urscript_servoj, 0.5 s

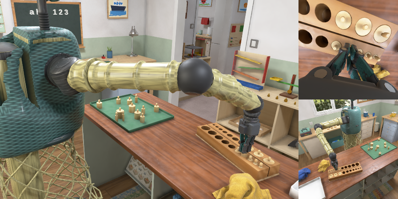R joints 116 66 38 82 -76 -65 20, 721 -667 97, 0 -2 -100, -21 -98 2, 5. Torso joints 695. Base. Camera -284 -1191 727, 57 74 -36, 80 -60 3
servoj([2.0221, 1.1449, 0.6656, 1.4294, -1.3197, -1.1373, 0.3543])
rq_move(244)
set_torso([0.695])
set_base([0.000, 0.000, 0.0000])

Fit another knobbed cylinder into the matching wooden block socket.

servoj([1.9952, 1.1340, 0.6598, 1.4127, -1.3075, -1.1159, 0.3438])
rq_move(255)
set_base([0.000, 0.000, -0.0003])
